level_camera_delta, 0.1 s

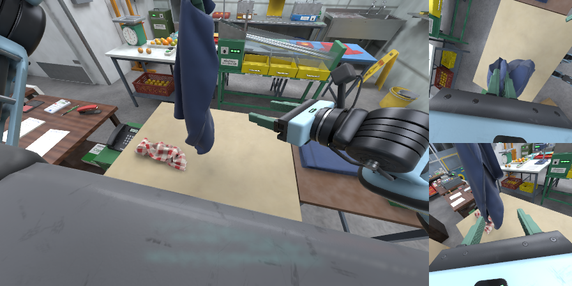R 126 222 290, -57 33 75, 80 0 61, 71. L -33 53 448, 22 91 36, -2 37 -93, 7. Base. Camera 637, 0 77 64, 100 0 0

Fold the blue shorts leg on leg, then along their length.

R500500500 L500499500500500500498 B500500500
